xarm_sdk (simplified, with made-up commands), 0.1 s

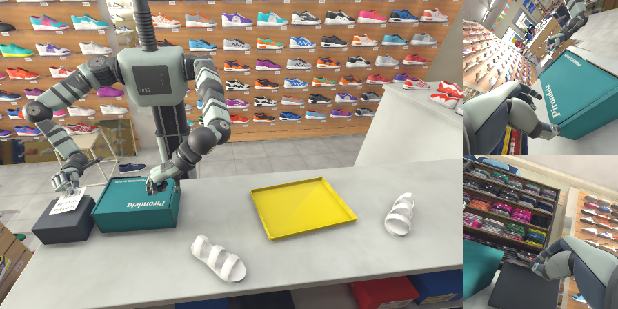R 574 -211 82, 78 51 -36, 53 -26 81, 0, tips 13 34 104, 14 46 104, 5 36 62, -8 34 55. L 653 88 132, 1 -16 -99, -16 97 -16, 40, tips 12 -3 104, 12 -75 106, 6 -36 62, -8 -34 55. Base. Camera 1114 237 586, -80 8 -59, 11 99 -1
right.set_servo_cartesian([573.5, -210.9, 82.1, 113.8, -28.2, 111.2])
right.set_gripper_position(0)
right.move_thumb(13.0, 34.2, 103.9)
right.move_index(13.9, 45.6, 104.3)
right.move_middle(5.4, 36.3, 61.9)
right.move_ring(-8.2, 34.1, 55.2)
left.set_servo_cartesian([652.8, 87.7, 132.2, -170.6, -0.7, -171.0])
left.set_gripper_position(420)
left.move_thumb(12.5, -3.4, 104.3)
left.move_index(12.3, -75.4, 105.5)
left.move_middle(5.6, -36.2, 61.7)
left.move_ring(-8.2, -34.3, 55.3)
base.move(0.0, 0.0, 0.0)

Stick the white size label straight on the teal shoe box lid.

right.set_servo_cartesian([574.7, -211.7, 87.8, 114.6, -28.6, 110.9])
right.move_thumb(13.0, 37.5, 103.0)
right.move_index(13.8, 43.1, 103.4)
right.move_middle(5.4, 36.2, 59.5)
right.move_ring(-8.2, 34.0, 52.8)
left.set_servo_cartesian([652.9, 87.9, 132.2, -170.6, -0.7, -171.0])
left.set_gripper_position(422)
left.move_thumb(12.3, -3.9, 104.2)
left.move_index(12.4, -75.6, 105.5)
left.move_middle(5.6, -36.2, 61.8)
left.move_ring(-8.2, -34.3, 55.4)
base.move(-0.1, 0.0, 0.0)
